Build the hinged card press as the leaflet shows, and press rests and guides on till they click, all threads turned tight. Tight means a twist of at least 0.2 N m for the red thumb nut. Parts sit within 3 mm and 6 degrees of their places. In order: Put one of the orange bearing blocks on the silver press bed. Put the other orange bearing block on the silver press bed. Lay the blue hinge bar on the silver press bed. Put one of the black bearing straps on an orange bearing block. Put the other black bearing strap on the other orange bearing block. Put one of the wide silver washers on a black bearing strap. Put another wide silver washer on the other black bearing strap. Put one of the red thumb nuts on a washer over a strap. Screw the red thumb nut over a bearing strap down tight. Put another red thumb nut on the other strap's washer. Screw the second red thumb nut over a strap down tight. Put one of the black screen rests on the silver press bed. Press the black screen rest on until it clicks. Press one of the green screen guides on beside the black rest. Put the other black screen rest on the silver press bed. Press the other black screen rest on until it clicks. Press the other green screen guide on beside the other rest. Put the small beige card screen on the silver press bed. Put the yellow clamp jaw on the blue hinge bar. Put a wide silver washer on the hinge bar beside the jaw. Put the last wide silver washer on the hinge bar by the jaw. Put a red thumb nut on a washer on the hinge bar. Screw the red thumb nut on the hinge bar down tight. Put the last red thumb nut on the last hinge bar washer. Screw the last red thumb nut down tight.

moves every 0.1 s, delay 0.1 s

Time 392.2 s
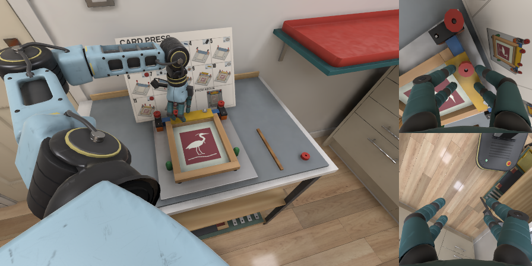C550 R608595222500600500423500563070t519457631i519543631m481543631r481457631e596551147 L484613370500600500506500600032t519524631i519476631m481476631r481524631e419550330 E546550

L497500511500422500500
L493500510500422500500
L491500509500422500500
L490499507500422500500
L489499505500423500500
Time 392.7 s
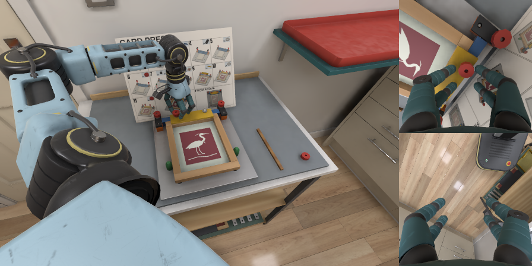C550 R608595222500600500423500563070t519457631i519543631m481543631r481457631e596551147 L482613374500600500422500562032t519524631i519476631m481476631r481524631e419550330 E546550

L488499502501423500500e494497496
L488499500501426500500e493496495
L491499499500445500500e495497495
Le496499498
L497500498500487500500
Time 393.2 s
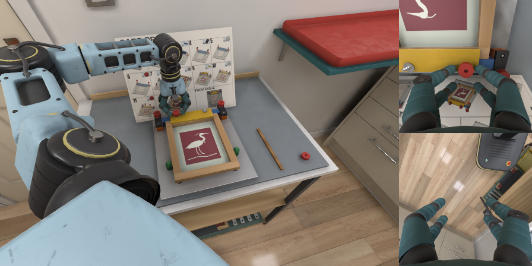C550 R608595222500600500423500563070t519457631i519543631m481543631r481457631e596551147 L478612375500600500404500474032t519524631i519476631m481476631r481524631e417549329 E546550

hold
hold
hold
L500499499500503500500t500494500i500506500m500505500r500494500
L501499500500508500500t500498499i500504499m500503499r500496499
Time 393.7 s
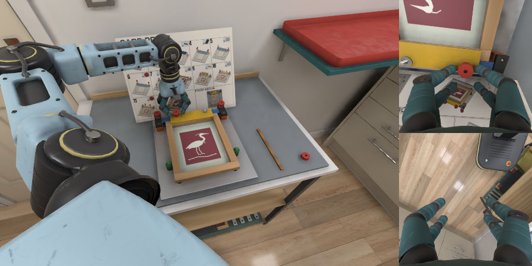C550 R608595222500600500423500563070t519457631i519543631m481543631r481457631e596551147 L477613374500600500405500468029t519523631i519477631m481477631r481523631e417549328 E546550

L503499500500521500500t500491497i500515495m500515496r500485495
L505500500500535500500t500496500i500505500m500504500r500495500
L508500499500552500500t500502501i500498501
L510500498500564500500m500500502r500500502
L511500496500572500500t500495498i500509497m500506498r500494498
